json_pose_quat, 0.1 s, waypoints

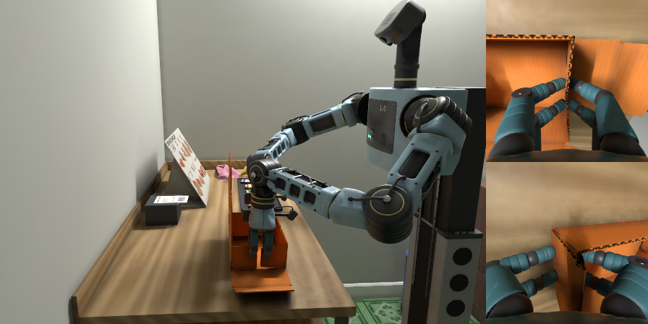R 459 -26 16, -1 35 -94, -3 93 35, 23, tips 19 -21 107, 19 18 106, -19 18 106, -19 -19 106. L 485 177 45, 7 0 -100, -2 100 0, 0, tips 18 6 130, 19 -8 126, -19 -7 126, -19 7 127. Base. Camera 555 1059 490, -3 -98 -22, -100 3 -1
{"right": {"position": [0.459, -0.026, 0.016], "rotation": [0.004, 0.016, -0.984, -0.180], "gripper": 0.023, "thumb": [0.019, -0.021, 0.107], "index": [0.019, 0.018, 0.106], "middle": [-0.019, 0.018, 0.106], "ring": [-0.019, -0.019, 0.106]}, "left": {"position": [0.485, 0.177, 0.045], "rotation": [0.034, -0.012, 0.999, 0.002], "gripper": 0.000, "thumb": [0.018, 0.006, 0.130], "index": [0.019, -0.008, 0.126], "middle": [-0.019, -0.007, 0.126], "ring": [-0.019, 0.007, 0.127]}, "base": [0.000, 0.000, 0.000]}

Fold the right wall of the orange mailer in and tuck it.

{"right": {"position": [0.460, -0.032, 0.007], "rotation": [0.000, 0.016, -0.998, -0.052], "gripper": 0.000, "thumb": [0.019, -0.015, 0.105], "index": [0.019, 0.012, 0.104], "middle": [-0.019, 0.013, 0.105], "ring": [-0.019, -0.013, 0.104]}, "left": {"position": [0.485, 0.177, 0.044], "rotation": [0.030, -0.012, 0.999, 0.001], "thumb": [0.018, -0.003, 0.126], "index": [0.019, 0.003, 0.120], "middle": [-0.019, 0.005, 0.119], "ring": [-0.019, -0.005, 0.121]}, "base": [0.000, 0.001, 0.001]}
